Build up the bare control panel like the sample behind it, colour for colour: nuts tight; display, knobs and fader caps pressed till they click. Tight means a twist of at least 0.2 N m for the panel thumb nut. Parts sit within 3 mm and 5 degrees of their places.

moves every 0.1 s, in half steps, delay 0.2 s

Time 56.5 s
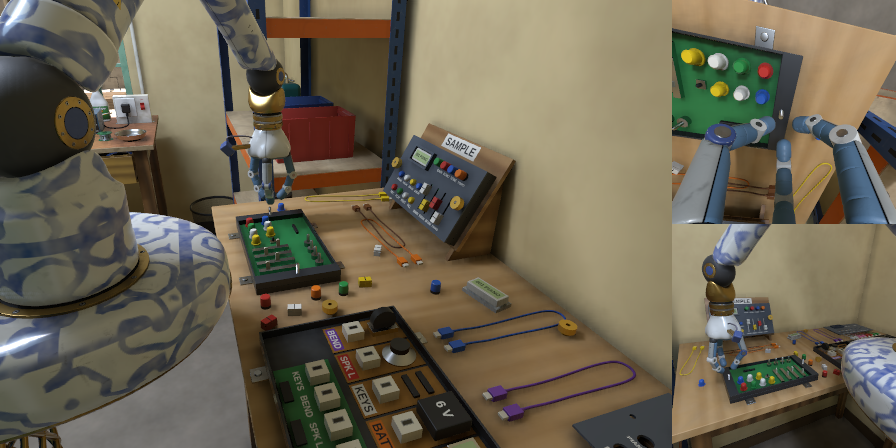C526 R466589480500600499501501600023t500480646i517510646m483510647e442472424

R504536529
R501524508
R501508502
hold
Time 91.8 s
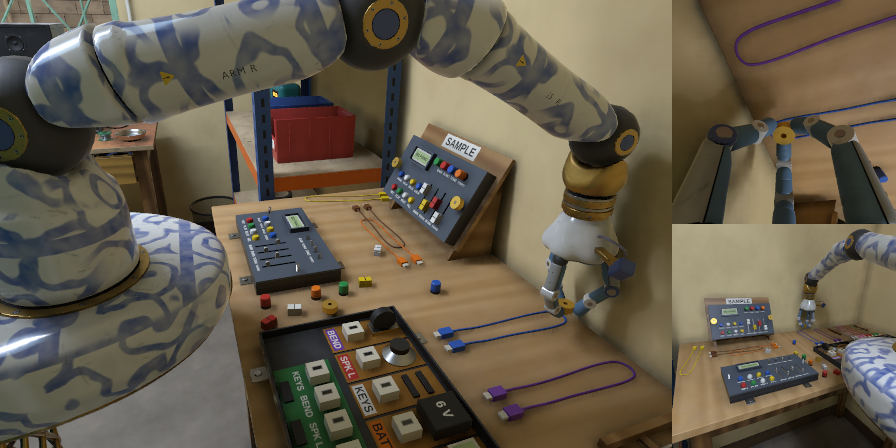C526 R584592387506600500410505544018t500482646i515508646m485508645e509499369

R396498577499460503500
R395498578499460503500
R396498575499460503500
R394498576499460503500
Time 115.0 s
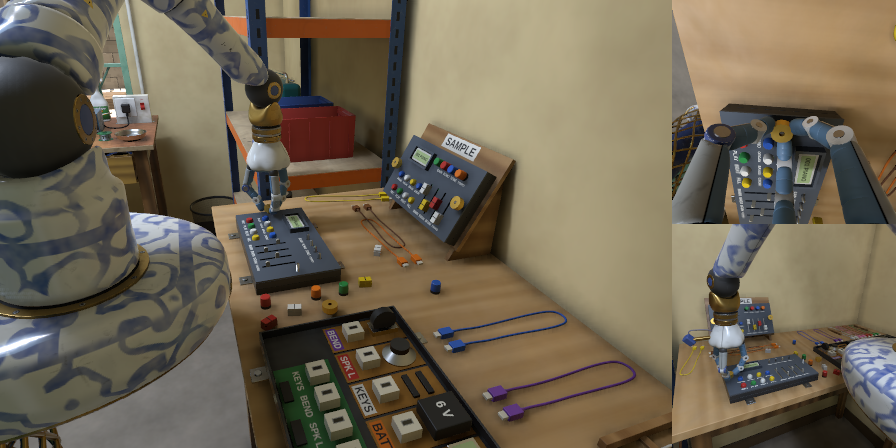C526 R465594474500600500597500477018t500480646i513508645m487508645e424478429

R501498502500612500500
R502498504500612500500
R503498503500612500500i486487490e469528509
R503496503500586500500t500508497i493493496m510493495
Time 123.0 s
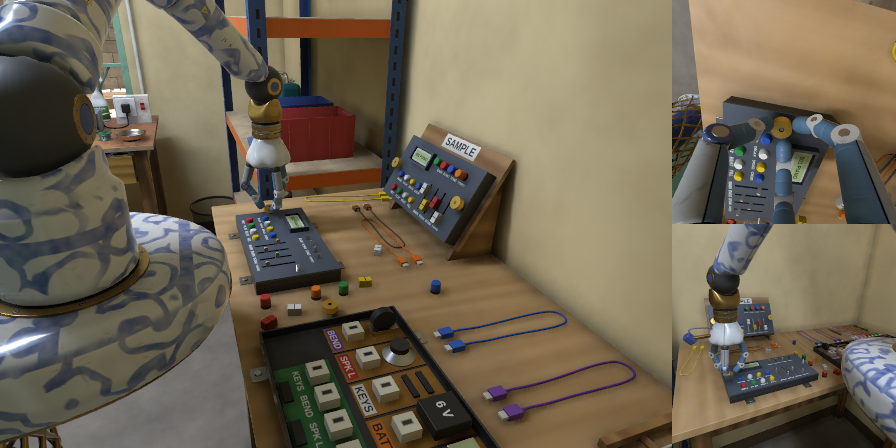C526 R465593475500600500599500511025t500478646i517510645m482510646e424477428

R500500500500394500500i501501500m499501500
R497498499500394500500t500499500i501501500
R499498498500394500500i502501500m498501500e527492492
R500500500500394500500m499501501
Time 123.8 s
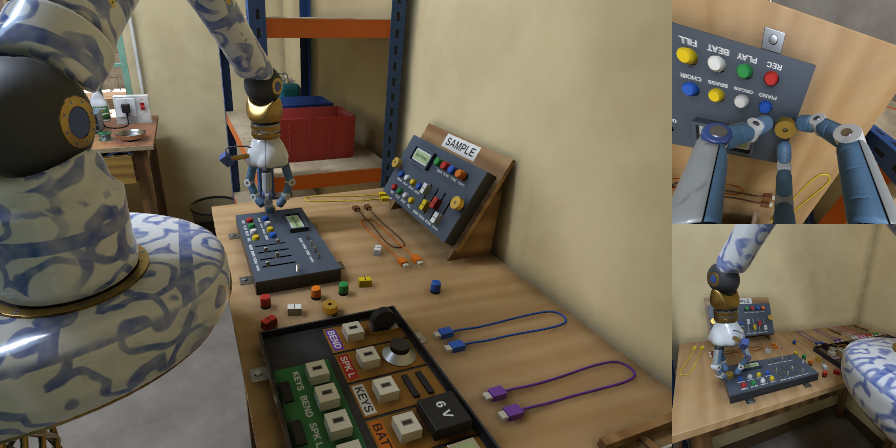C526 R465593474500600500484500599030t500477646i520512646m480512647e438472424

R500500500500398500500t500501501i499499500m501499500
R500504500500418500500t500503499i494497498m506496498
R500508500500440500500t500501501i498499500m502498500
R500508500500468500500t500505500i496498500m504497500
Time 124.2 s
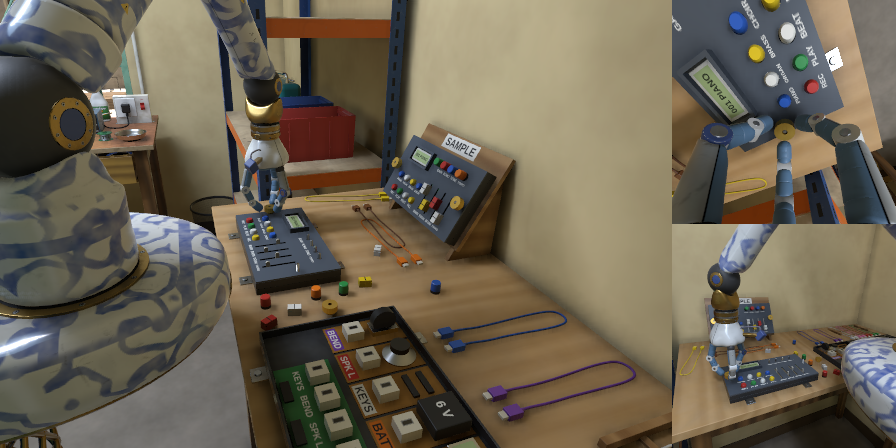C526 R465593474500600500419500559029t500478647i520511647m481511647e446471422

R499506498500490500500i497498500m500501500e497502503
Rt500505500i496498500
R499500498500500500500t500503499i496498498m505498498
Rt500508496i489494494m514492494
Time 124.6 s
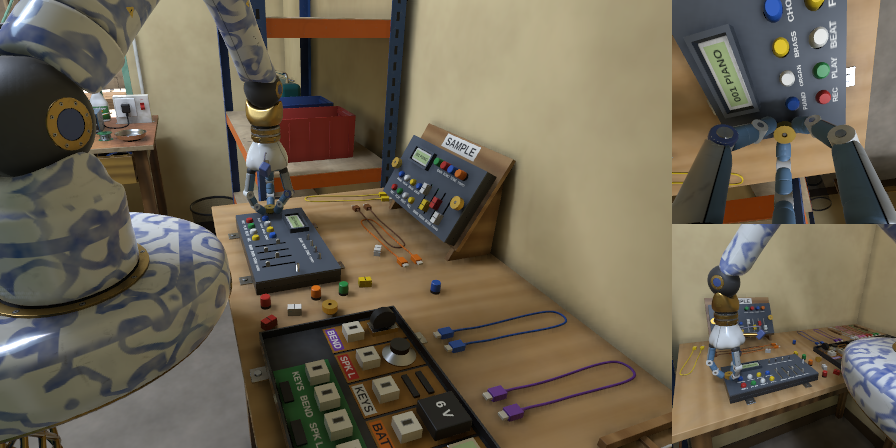C526 R465595474500600500409500541022t500482647i516509647m482510647e449472422

Rt500511494i485491491m519490491
Rm517491491
Ri486492492
R499500498500522500500t500513493i482490489m520490488
R498502501500562500500t500515492i480489488m523489487
R498502501500590500500t500516492i479489487m523488486
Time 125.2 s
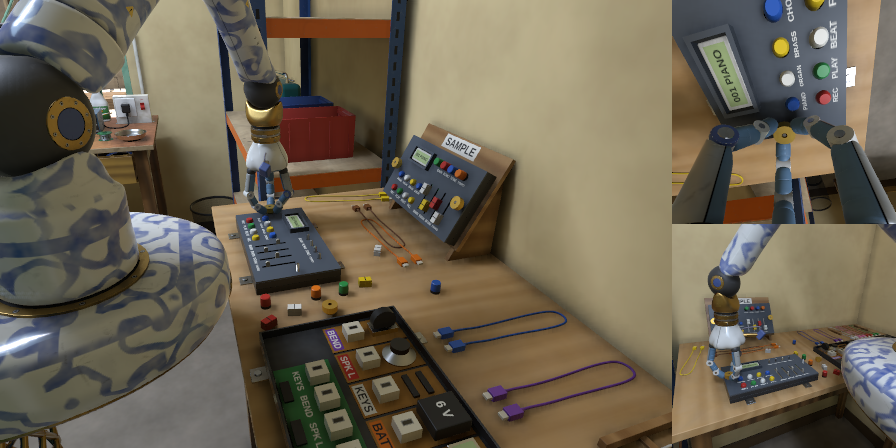C526 R465595474500600500409500541018t500483646i515508646m484508646e448472422

R498502501500598500500
R498502501501600502500i478490487
R498502501501600502500e464508512
R501502502500600500500
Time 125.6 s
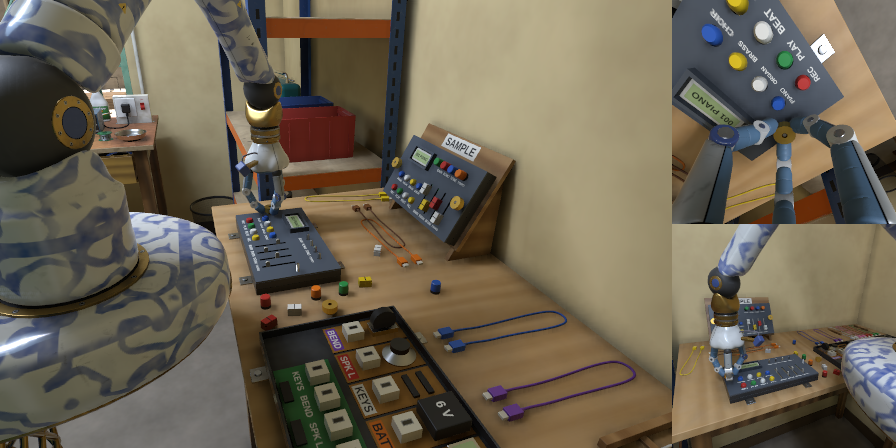C526 R465595474500600500447500585018t500484646i515507646m485509646e443472424

R501500502500600500500
R501502502500600500500
R501502502500600500500
R501502502500598500500t500516491m521487487
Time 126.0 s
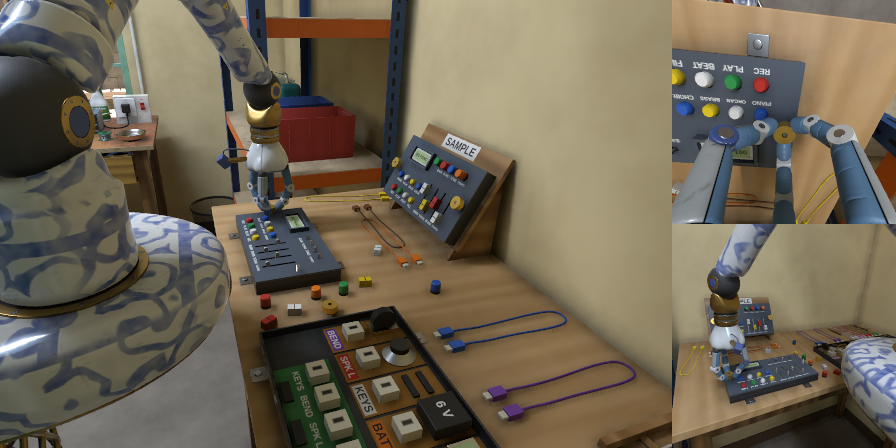C526 R465595474500600500520500598018t500484646i515507646m485509646e436474426

R501502502501598502500
R501500502500570500500t500509496i488495494m511493494e475512507
R501500502500520500500t500500501i500499500m501501500
R501504502500490500500t500499500i501500500m500501500
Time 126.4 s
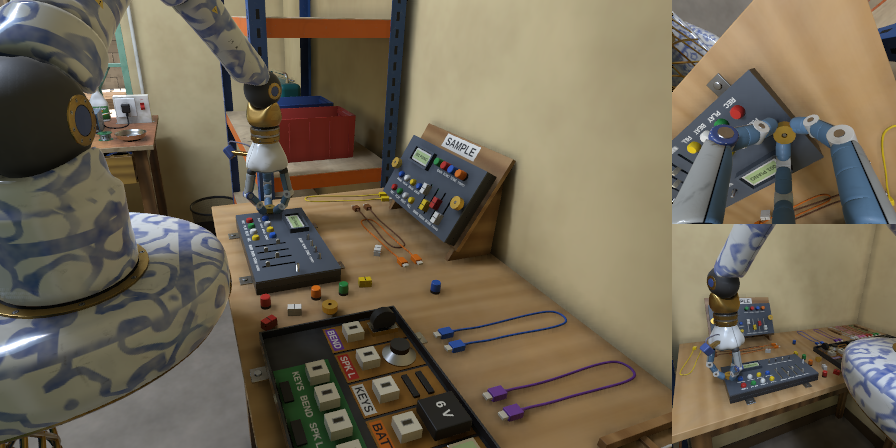C526 R464595474500600500582500558018t500483646i515508646m485508646e430476428

R502508499t500499500i502501500m500501500
R502510499t500499499i502501500m499502500
R500508500t500498500i502501500
R500504500t500499500i501500500m500501500
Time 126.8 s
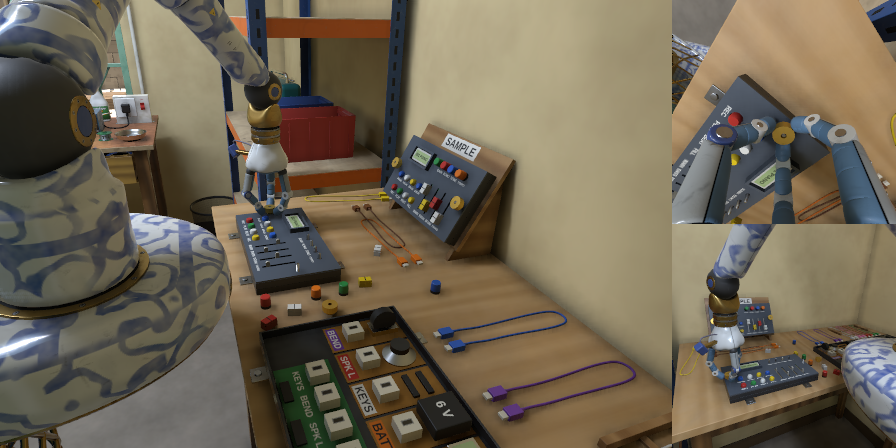C526 R465595475500600500585500552022t500481646i517508646m483509646e429477428

R500498500
R500496500t500498501i496499501m499502501
hold
Ri495499500
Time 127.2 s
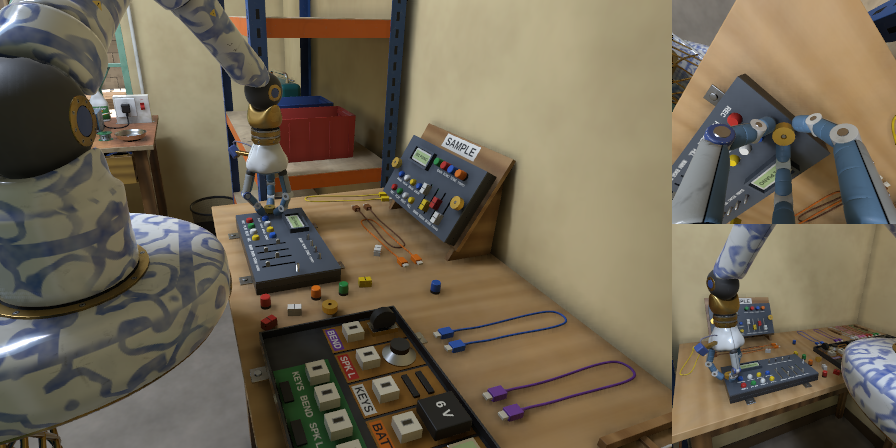C526 R465596475500600500585500552024t500480646i518509646m483509646e429477428

Rt500503499i495498498m504498499
Rt500510496i487493493m513492494
Rt500517492i480489486m520488488
Rt500511495i484491490m515491492
Rm514492492
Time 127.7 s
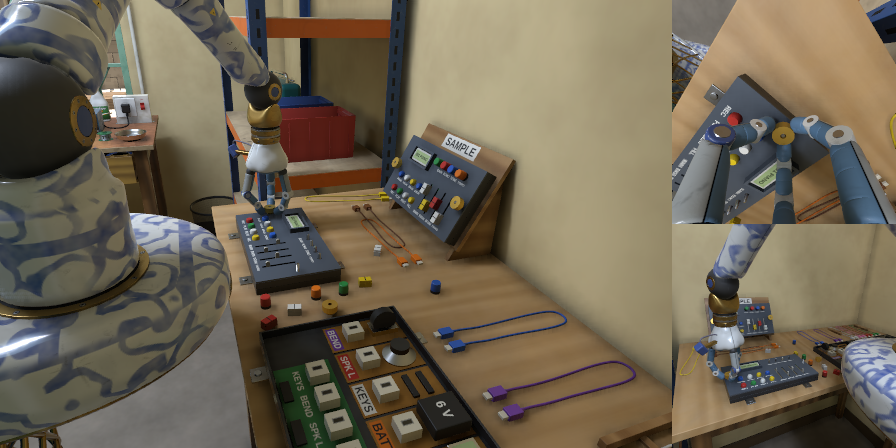C526 R465595475500600500585500553020t500481646i515508647m484509646e429477428

Ri485492491
Rm514493492
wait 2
R500496500500522500500
R502496499500544500500
R502498499500552500500
R502498499500554500500
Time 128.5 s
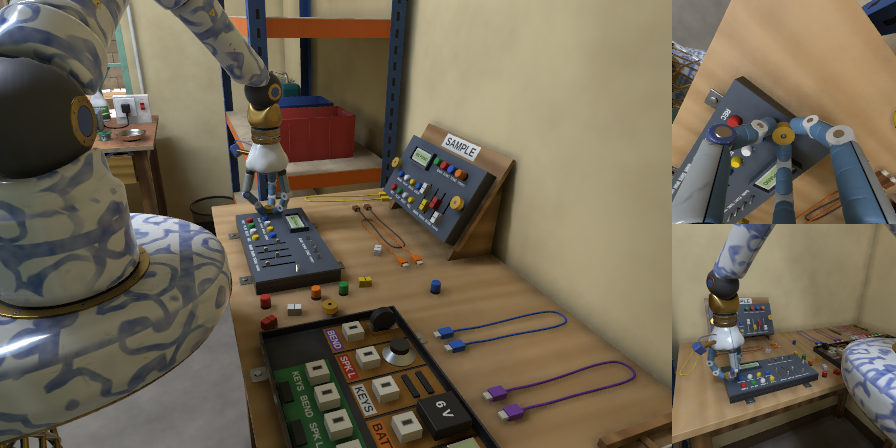C526 R465595475500600500590500543019t500482646i514508646m485509645e428477428

R500496500500554500500e478508505
R500498500500552500500
R500498500500552500500
R502496499500552500500
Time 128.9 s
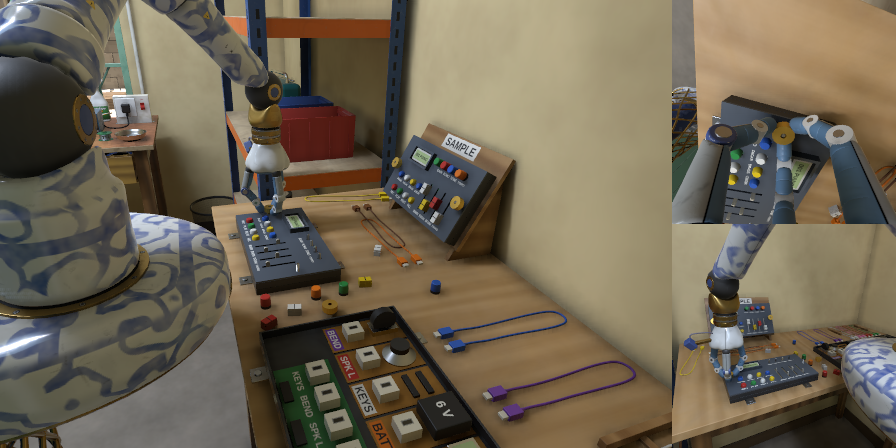C526 R465595475500600500600500504019t500482646i515507646m485509645e425479429

R502498499500552500500
R500498500500552500500
R501496502499552498500
R501496502499552498500e477512504
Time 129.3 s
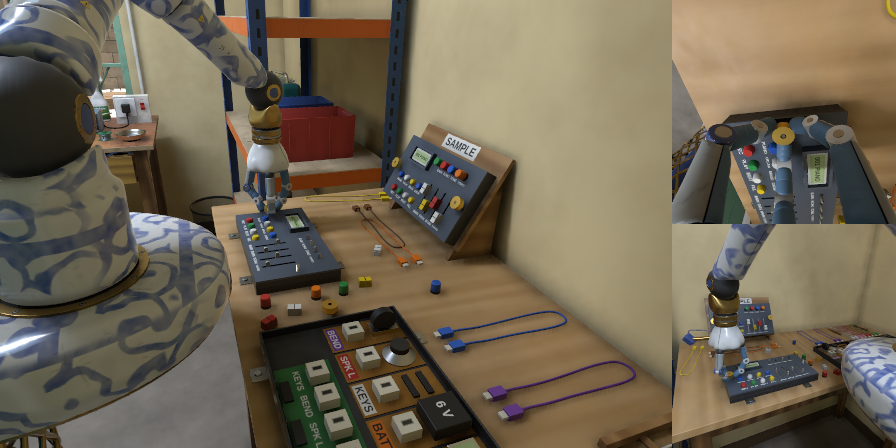C526 R465595475499600500593500464019t500482646i514507646m485509645e422480430

R502498499502552499500t500511495i483492491m515492492
R502498499502552499500t500513494i481491489m517490490
R503496501500552500500t500515492i479490487m519489488
R503496501500552500500t500513493i481491489m518490490
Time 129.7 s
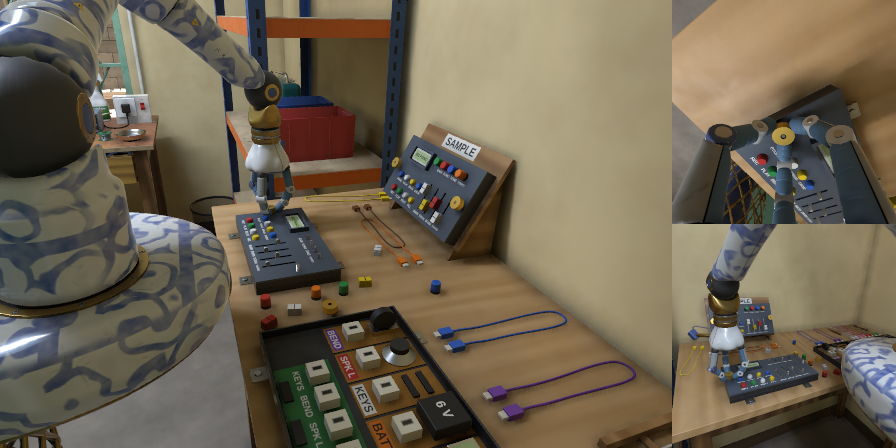C526 R465595475500600500572500431019t500482646i514507646m485509645e418483431

R501498502500552500500t500515493i480490488m520490489e482514504
R503496501500552500500t500515492i479489486m521489487
R503496501500552500500
R502496499500548500500m521488487
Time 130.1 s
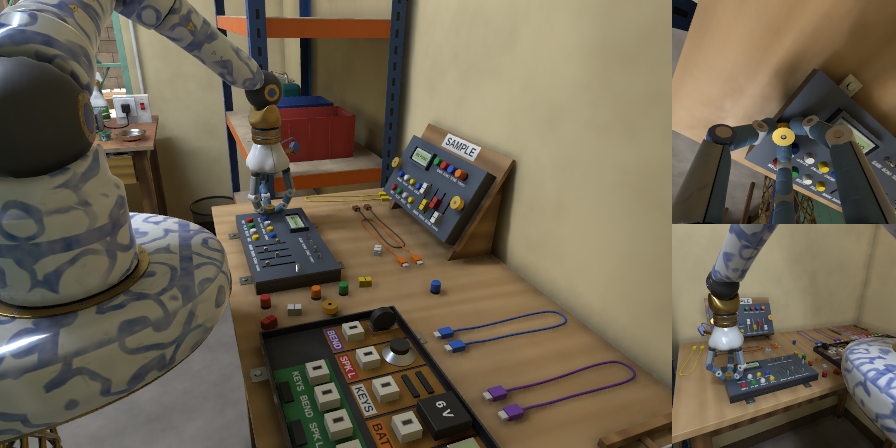C526 R465595475500600500539500408018t500483645i514508646m485510646e415485432

R502496499500530500500
hold
Rt500514493i478491487m520486487
hold
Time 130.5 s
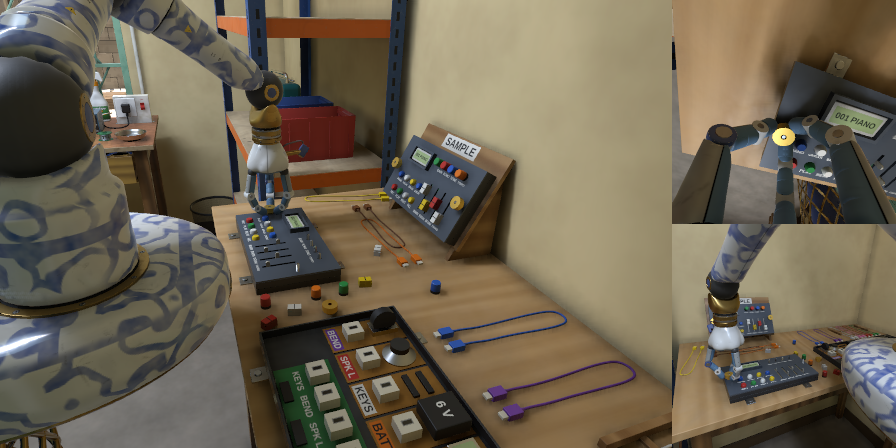C526 R465595475500600500512500401018t500483645i514507646m485511646e413487432

R500496500500494500500t500511495i483494491m516489491
R500496500500462500500t500504498i494498497m506496497
R499494498500426500500t500499500i501500500m500501500e513484494
R501492497500410500500t500499500m500501500
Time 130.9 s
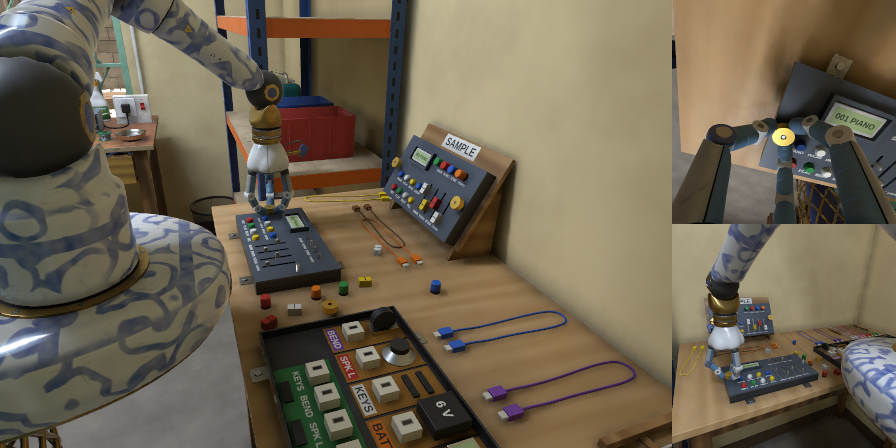C526 R465595475500600500517500402018t500483645i514507646m484510646e413487432

R499490498502408499500t500499500i502500500m500502500
R499494498502402499500t500499499m499501499
R499498498500394500500i501500499e525482493
R500500500500390500500i501500499
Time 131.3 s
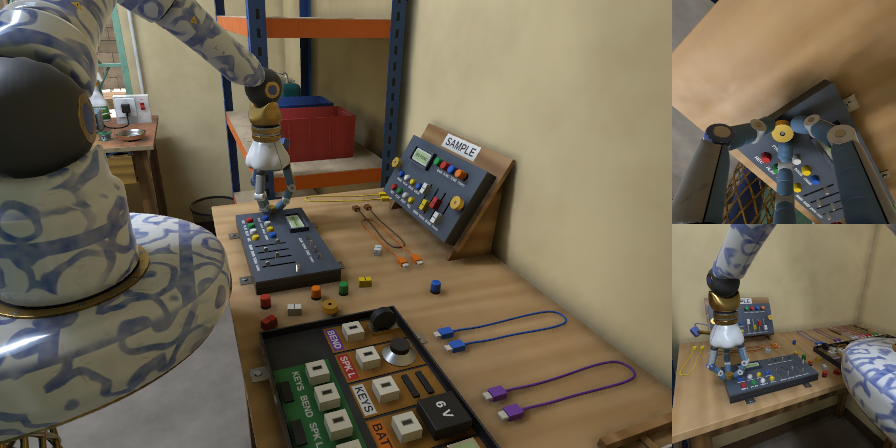C526 R465594475500600500575500434023t500480646i516508646m483512646e417482431

R500500500500388500500
R500500500500390500500
R500500500500396500500t500501500
R499506498500426500500
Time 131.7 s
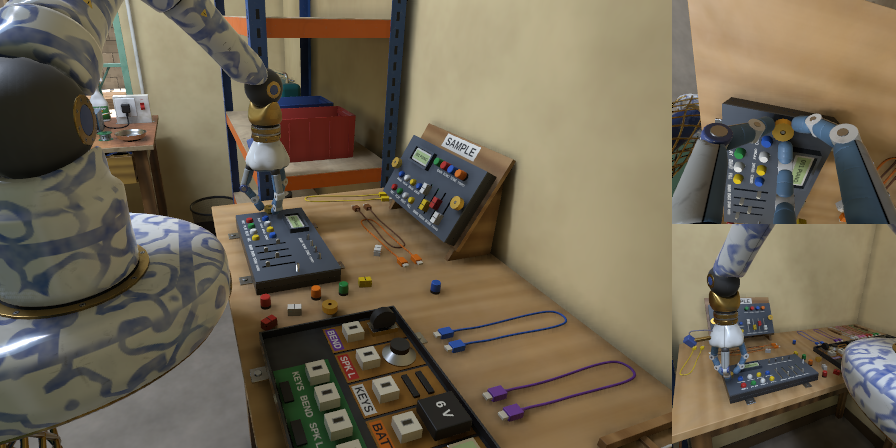C526 R465594475500600500599500511025t500479645i517509646m482512645e424478429

R500512500500462500500
R500512500500486500500
Rt500499502i501502501m499499501
R499498498t500503499i493497497m505495498
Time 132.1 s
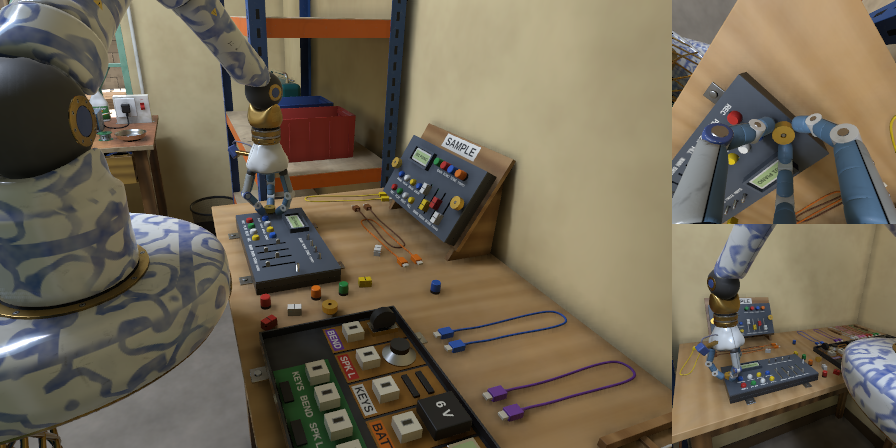C526 R465596475500600500583500555024t500480645i518509646m482512645e429476428

R500492500t500510495i483492491m515490492
Rt500517491i477487485m522487486
Rt500513494i481489489m517490490
R499494498t500515493i480488487m518489489
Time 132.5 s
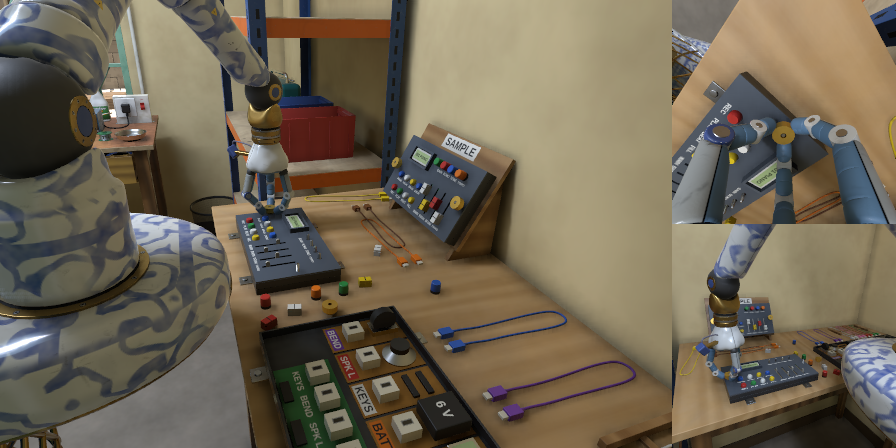C526 R465595475500600500583500556018t500482644i514508645m485509644e429476428

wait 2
R500494500500522500500e484504503
R500494500500544500500
R500494500500552500500
R500494500500552500500
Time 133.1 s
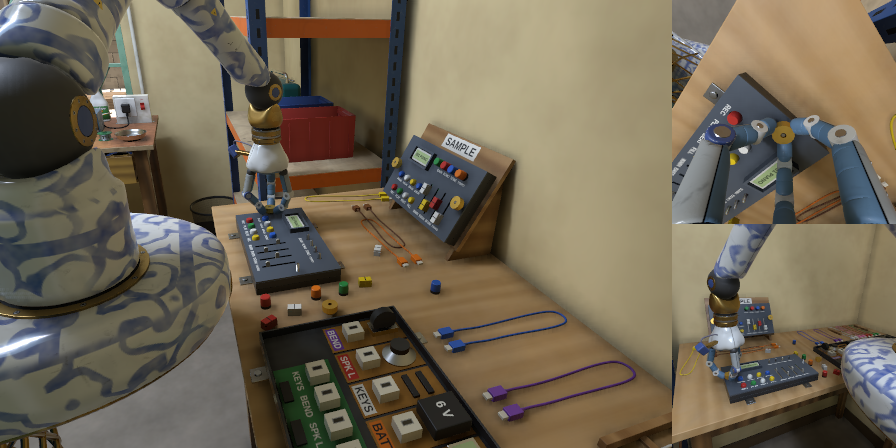C526 R465595475500600500587500550018t500482645i514508645m486509644e428477428

R500494500500554500500
R500494500500554500500
R500494500500552500500
R500494500500552500500
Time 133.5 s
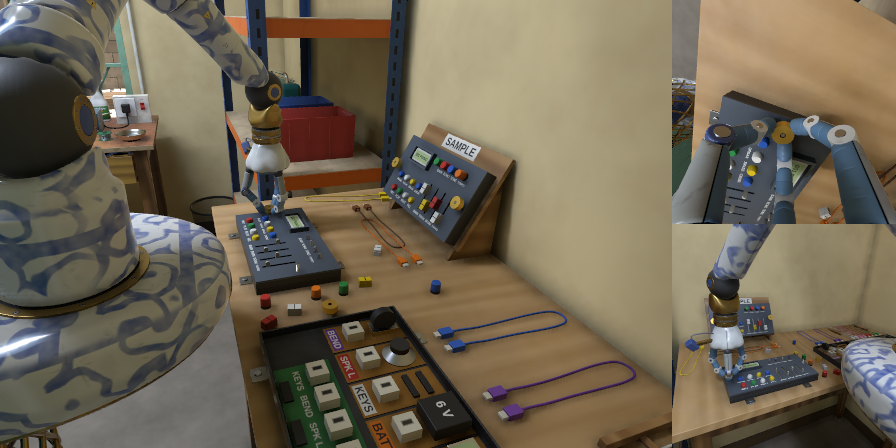C526 R465595475500600500599500512018t500482645i514508645m486509644e425479429

R500494500500552500500
R500494500500552500500
R500494500500552500500e477510504
R500494500500552500500
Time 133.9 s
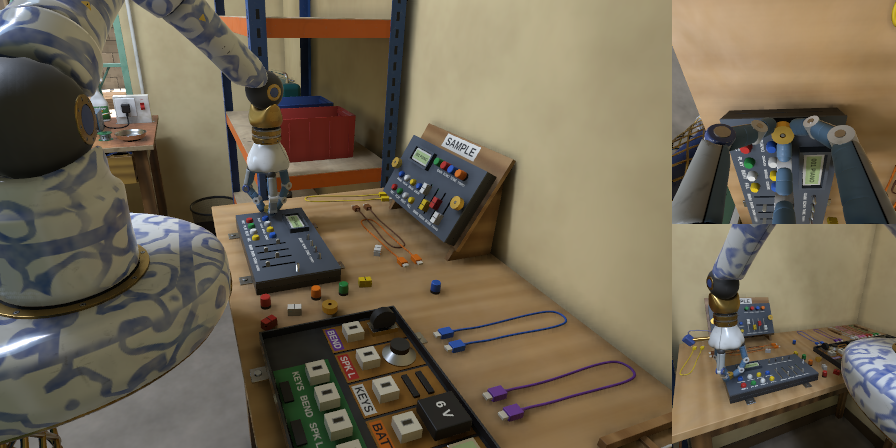C526 R465595475500600500596500472018t500482645i514508645m486509644e422480430

R500494500500552500500t500515492i482487487m518488488
R500494500499550498500
R500494500499530498500
R501494502502510499500
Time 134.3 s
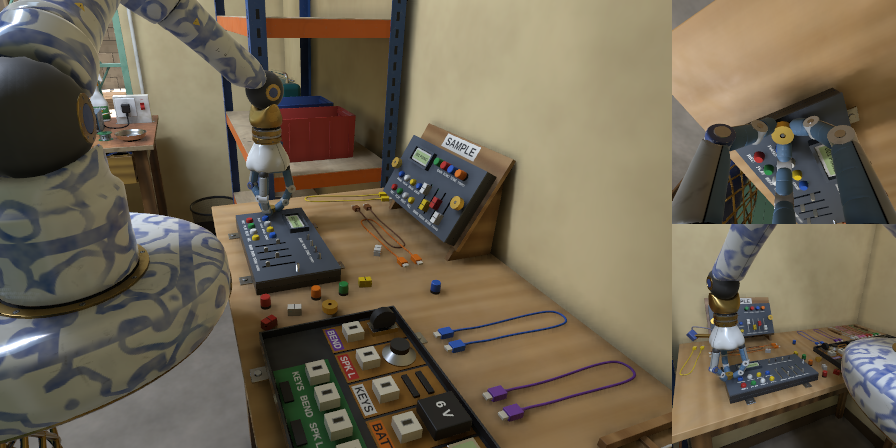C526 R465595474499600500578500437018t500482645i513508645m485509644e418483431

hold
hold
R500500500500500500500
hold
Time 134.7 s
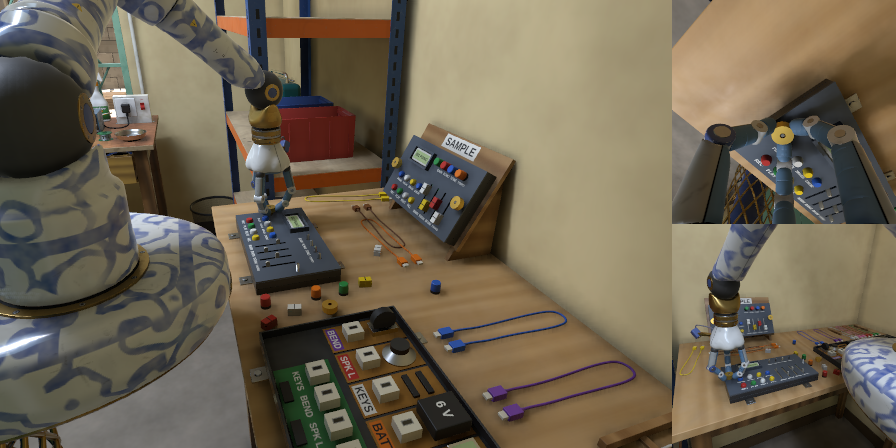C526 R465595474500600500568500426018t500482645i514508645m485509644e417483431

R500498500
hold
R500500500500500500500
hold
hold
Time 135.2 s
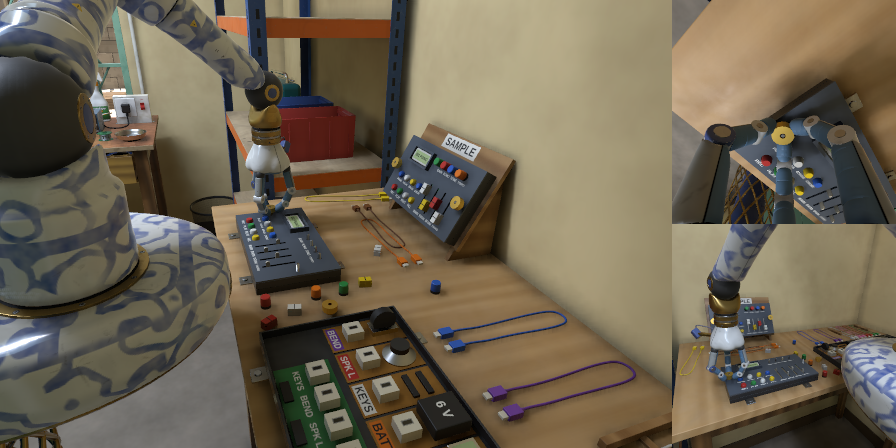C526 R465595474500600500567500426018t500482645i514508645m485509644e417483431

Ri483486488
Ri483487489m517488489
R500498500500472500500t500507496i492493495m508494495
R500494500500434500500t500499500i499500500m501500500
R500492500500412500500i501500500m500501500
R500490500500406500500t500499500m500501500
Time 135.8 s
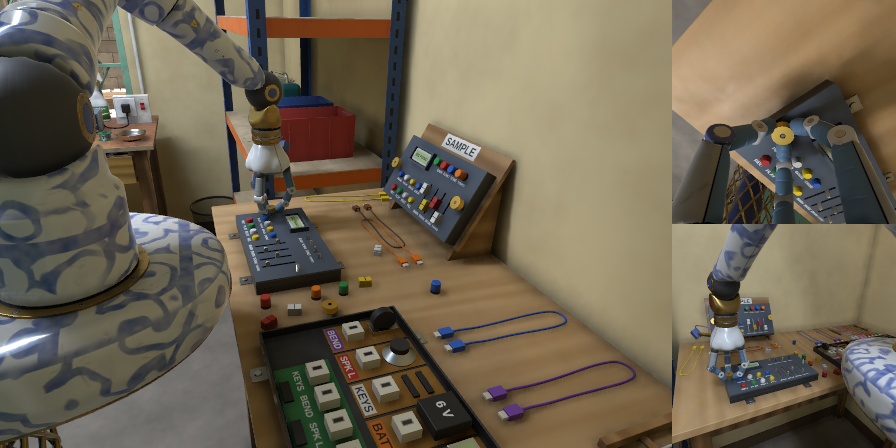C526 R465595474500600500572500431018t500482645i514508645m485508644e418483431

R500492500500402500500e523482492
R499498498500396500500i500499499
R499504498500400500500
R500512500500412500500
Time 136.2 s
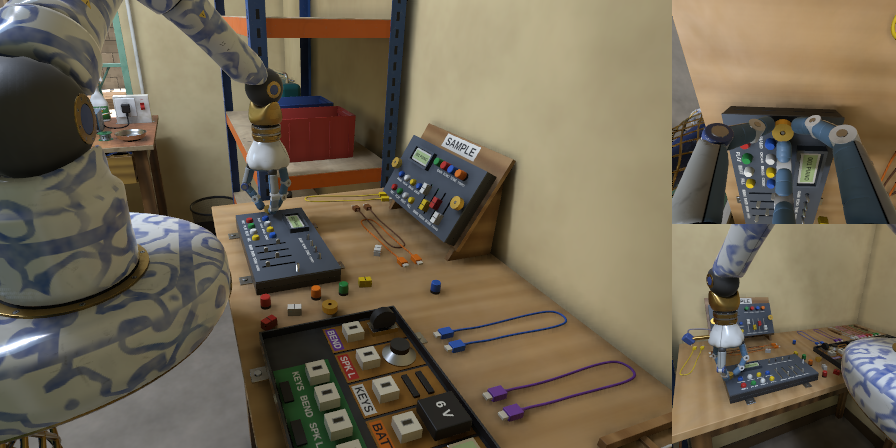C526 R465594475500600500600500493022t500479645i515509645m483510645e423479429

R500512500500442500500t500501499
R500508500500476500500t500497501i503501501m497501501
R499500498t500501500i497498499m502498499
R499494498500500500500t500509497i488493494m512493494
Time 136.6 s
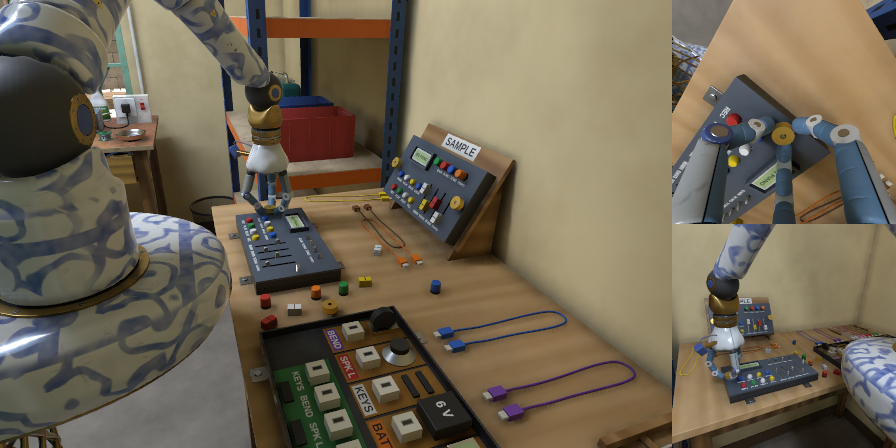C526 R465596475500600500585500553023t500480645i516510645m484510645e429477428

R500492500t500517492i478487486m522488487
Rt500518491i476486484m523487485
Ri477487485
hold
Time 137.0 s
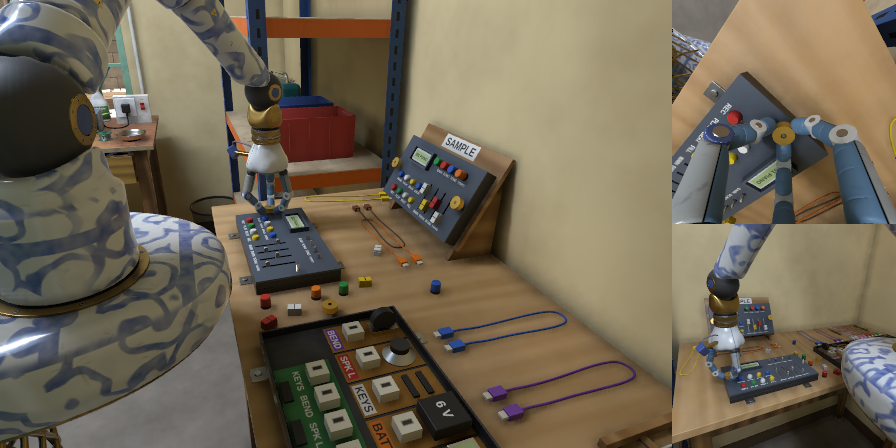C526 R465596475500600500583500556018t500482645i515508644m486508644e429476428

R501494497i478488485
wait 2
R501494497500516500500
R502494499500538500500
R500492500500552500500
R500492500500558500500i476491485m521487486
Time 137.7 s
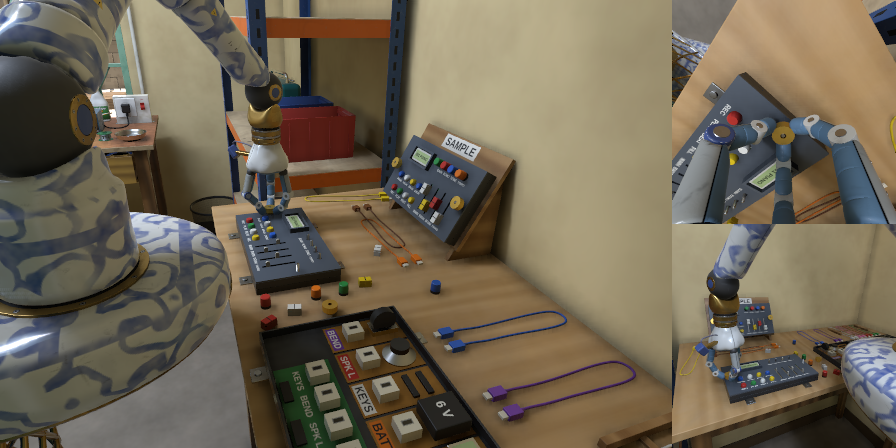C526 R465596475500600500586500552018t500482645i515507644m486508644e429477428

R500494500502558499500e475508503
R502494499502558499500
R501494497500558500500
R502494499500556500500
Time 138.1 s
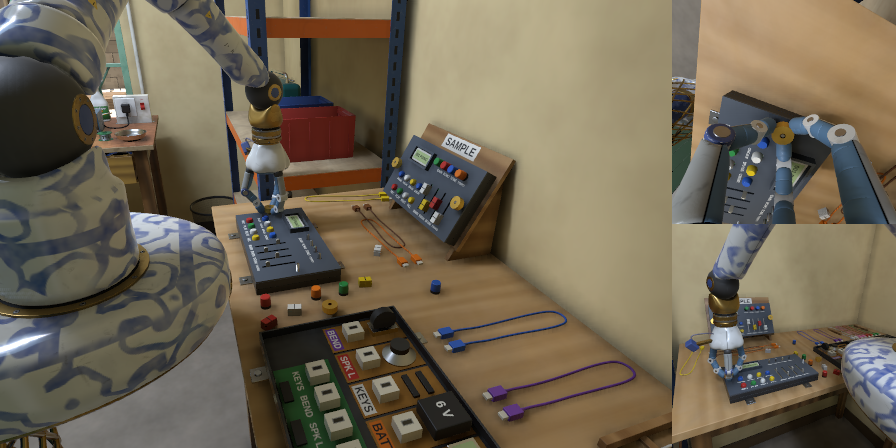C526 R465595475500600500599500513018t500482645i515507644m486508644e425478429

R500494500500556500500
R500494500500558500500
R502494499500556500500
R502494499500556500500
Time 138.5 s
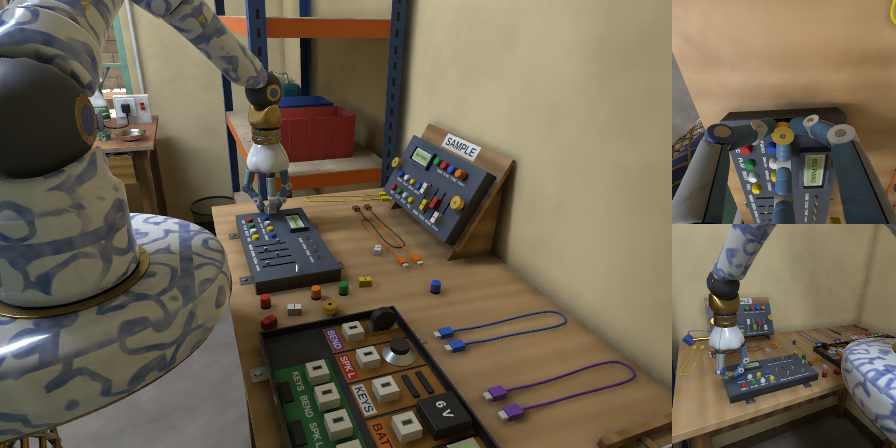C526 R465595475500600500595500469018t500482645i514507644m485508645e421480430

R500494500500542500500i477491486m523486485
Re487504501
R500494500500504500500
hold
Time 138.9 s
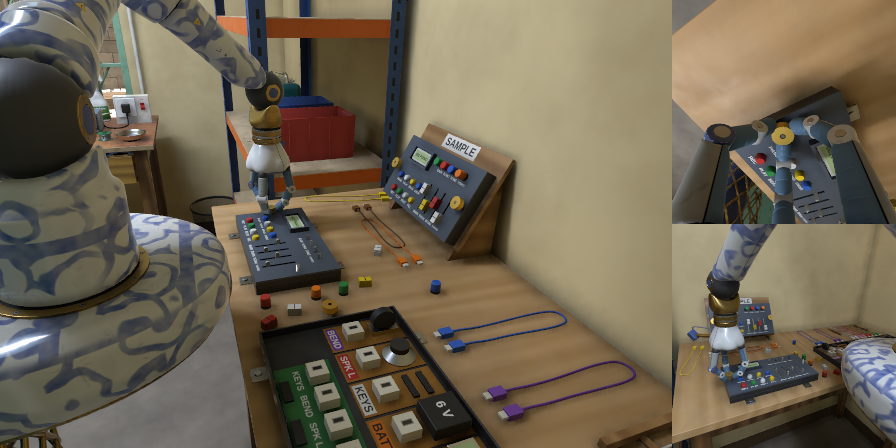C526 R465595475500600500576500435018t500482645i514507644m485508645e419482431

R500500500
hold
Rm524486483
hold
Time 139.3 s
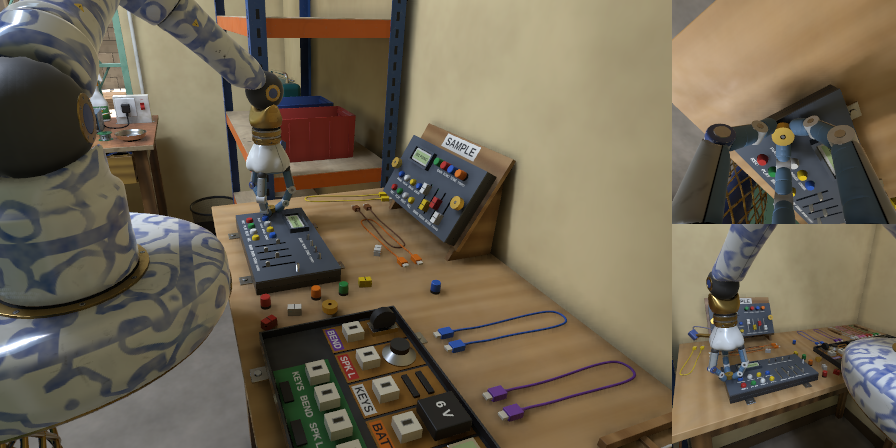C526 R465595475500600500575500434018t500483644i514508645m485508645e418483431

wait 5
R500496500500462500500t500511495i485494492m516491491
R502492499500422500500t500503499i496498498m504498498
R501490497502410499500t500499500i501500500m500501500
R501490497502408499500i501500500m500501500
R499492498500400500500t500500499m500501500e525482491
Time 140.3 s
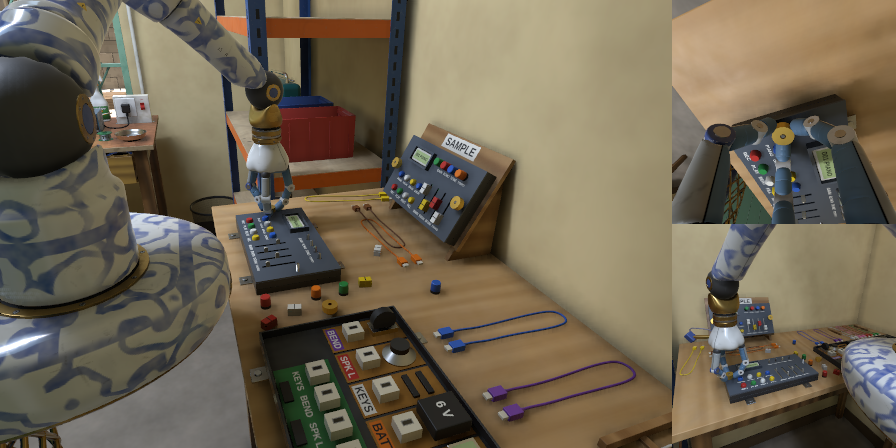C526 R465595475500600500591500458019t500482645i514509645m484508645e420481430

R500498500500396500500i500500499e524488494
R500506500500416500500
R499512498500442500500
R500510500500470500500i499498499
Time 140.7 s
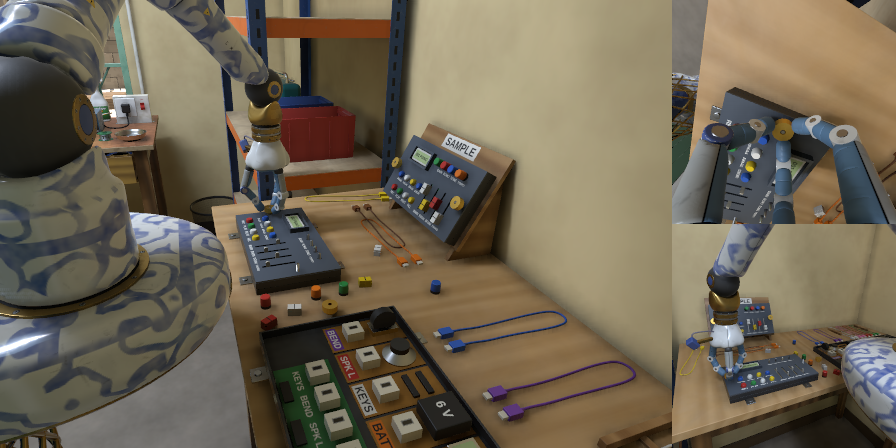C526 R465594475500600500595500531022t500480645i516510645m483509645e426477428

R500506500500490500500t500497501i502500501m499501500
R500498500t500504499i494496498m508497497
R499492498t500513495i484491491m517491491
Rt500518492i478487486m523487486
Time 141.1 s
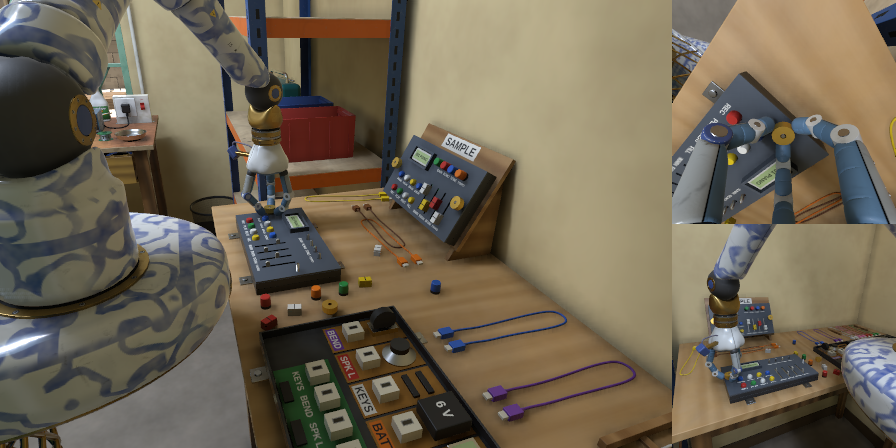C526 R465596475500600500583500556023t500479645i516509645m483508645e429477428

R500494500t500514493i481489488m519490488
Rt500515492i478488486m521489487
Rt500517490i476487483m523487484
Rt500518490i474486482m524487483
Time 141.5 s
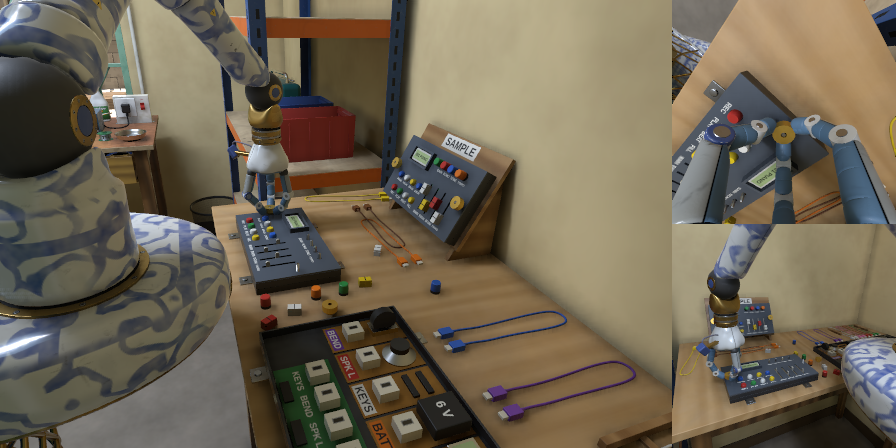C526 R465595474500600500583500556018t500482645i515508645m486507644e429477428

hold
R500494500500504500500i475486482
R500494500500522500500m525488483
R500494500500540500500
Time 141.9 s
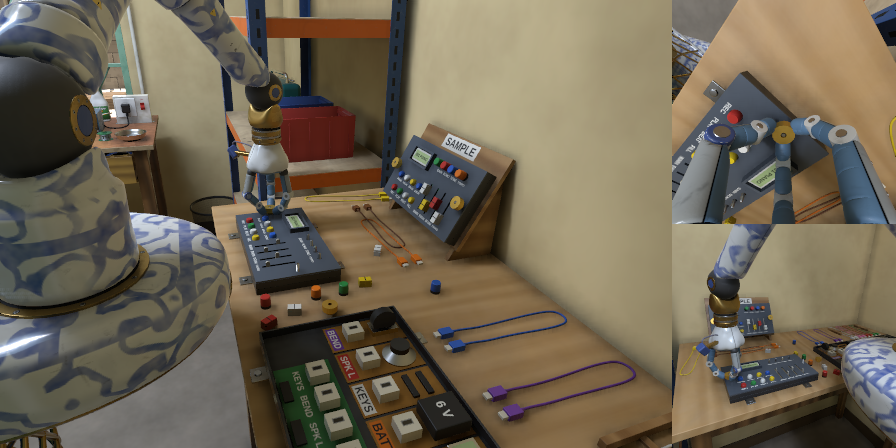C526 R465595474500600500583500555017t500482645i515508645m486507644e429477428

R500494500500548500500
R500494500500550500500
R500494500500552500500
R500494500500550500500
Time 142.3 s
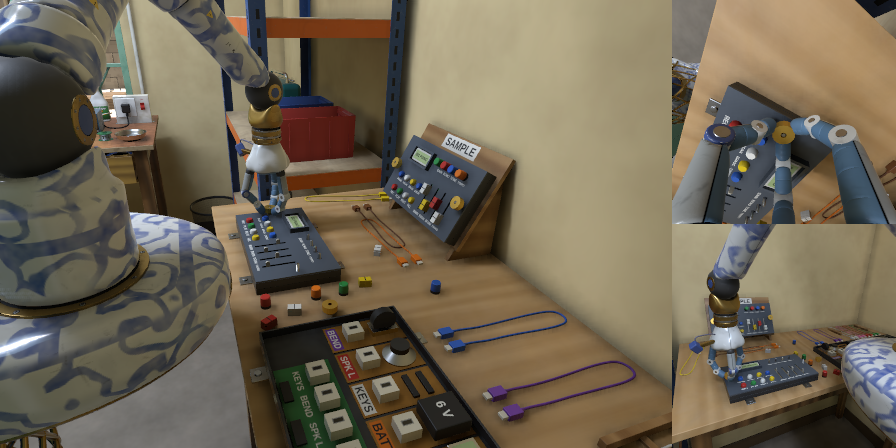C526 R465595474500600500596500529017t500482645i515508644m486507644e427478429

R501494502502550499500
R501494502502550499500
R501494502500550500500
R501494502500550500500e477510504
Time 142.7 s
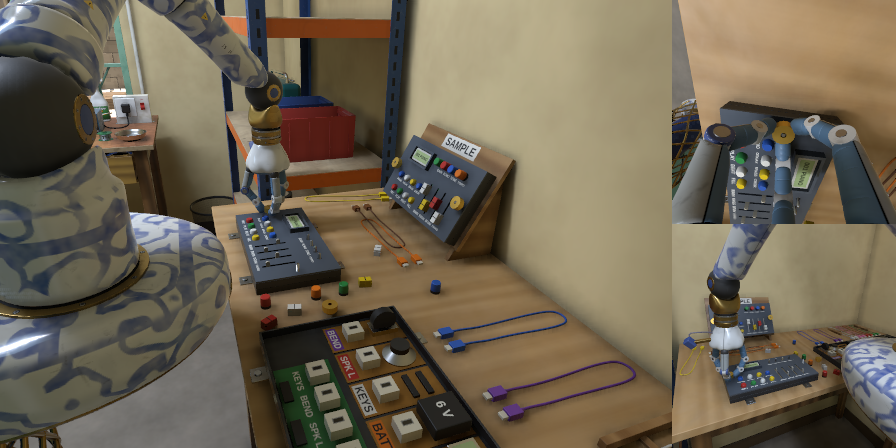C526 R465595474500600500600500491017t500482645i514508644m486507644e424479429

R501494502500550500500
R501494502500550500500
R503494501500550500500i476485483m526489482
R503494501500546500500
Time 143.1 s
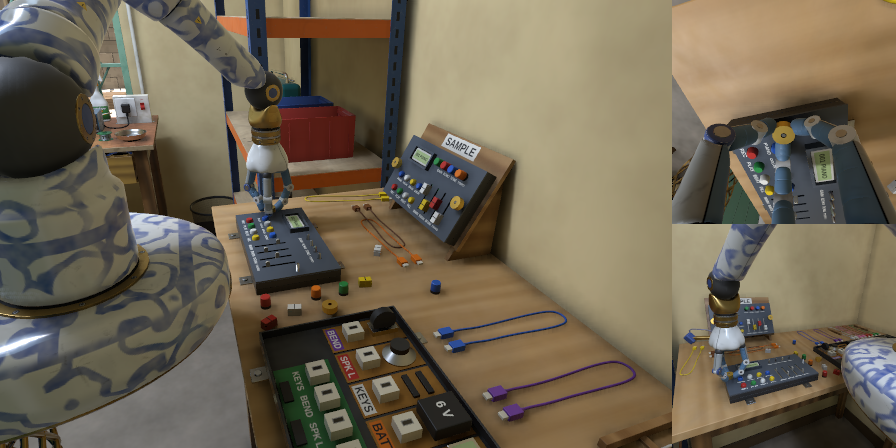C526 R465595474500600500589500454017t500482644i514509644m486507645e420481430

R503494501502530499500
hold
hold
R500500500500500500500
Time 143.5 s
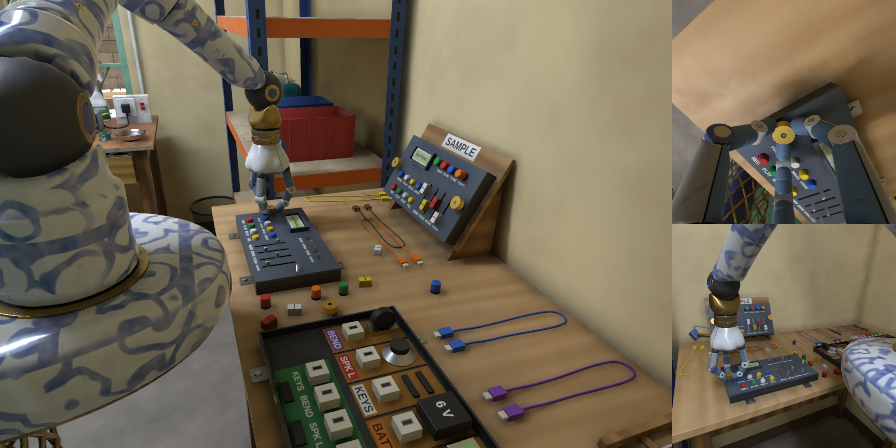C526 R465595474500600500573500432017t500482644i515508645m486507644e418483431

hold
hold
hold
R500500500
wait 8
R501496502499460498500t500510495i485492492m515494492
R503492501499422498500t500501500i498499500m502499500
R503490501500410500500t500499500i501500500m500501500
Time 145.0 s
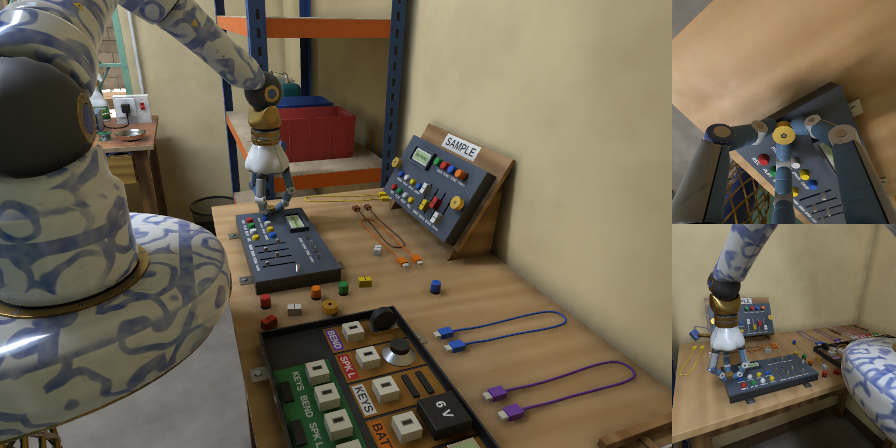C526 R465596474500600500573500432017t500482644i515508645m486507644e418483431

R503488501500406500500m500501499
R501492502500400500500t500500499i501499499e526482490
R500498500500398500500e527486492
R499508498500414500500m502500499
